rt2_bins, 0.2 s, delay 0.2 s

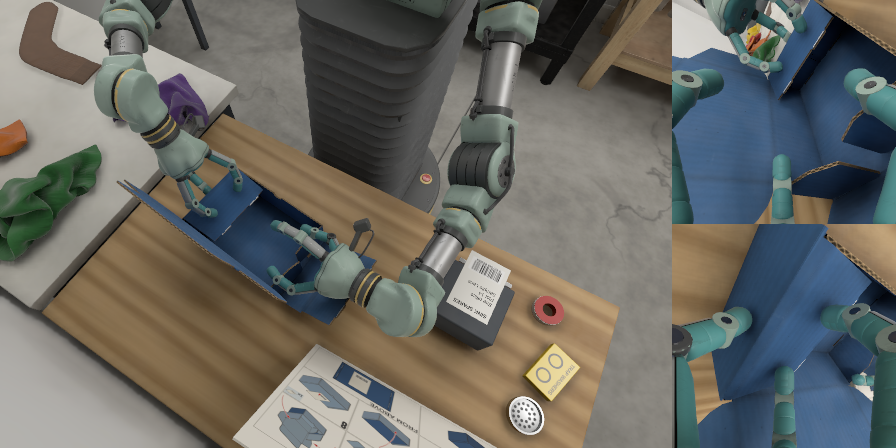R 571 -91 80, 4 45 -89, 9 89 45, 61, tips 0 -36 147, 34 20 147, -34 20 147. L 595 96 109, -5 -99 -15, -85 12 -51, 98, tips 0 58 147, 50 -29 147, -48 -30 147. Base. Camera 765 308 731, -36 -23 -90, -51 86 -1

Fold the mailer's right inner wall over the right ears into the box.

0 128 127 117 100 132 127 185 128 124 128 124 126 128 132 125 128 128 128 128 128 128 128 39 128 128 128 128 128 128 128 128 128 128 128 128
